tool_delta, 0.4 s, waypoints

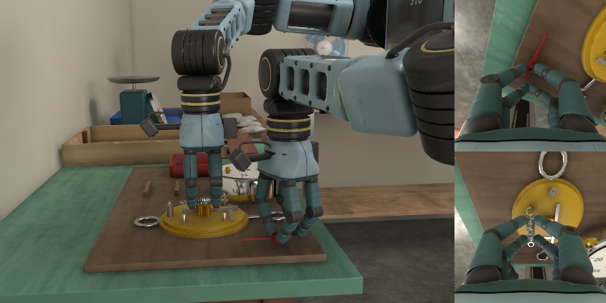R -41 225 728, 0 100 0, -7 0 100, 9, tips 19 -12 131, 19 13 131, -19 14 131, -19 -11 131. L 81 254 657, 0 100 0, -49 0 87, 8, tips 19 12 130, 19 -12 130, -19 -7 131, -19 4 131. Base. Camera 290, 0 21 98, 100 2 0

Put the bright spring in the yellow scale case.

R501501503501500500491t500508497i500487495m500486494r500513494 L500501500500500500492t500492497i500512494m500512494r500487493 B500500500
